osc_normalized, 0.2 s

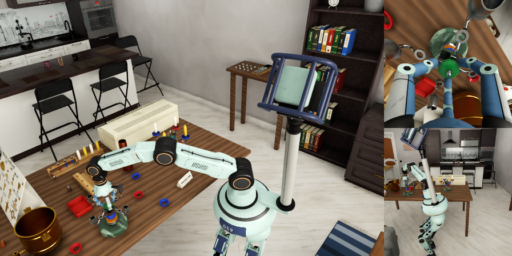R 316 -575 169, -1 1 -100, 100 4 -1, 47, tips 0 -31 147, 27 16 146, -27 16 147. Base. Camera 933 391 1230, -71 -48 -52, -53 85 -6

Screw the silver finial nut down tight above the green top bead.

[0.000, 0.000, 0.000, 0.000, 0.000, 0.000, 0.32, 0.000, 0.000, 0.000, 0.008, 0.002, 0.000, 0.000, 0.000, 0.000, 0.000, 0.000, 0.000]
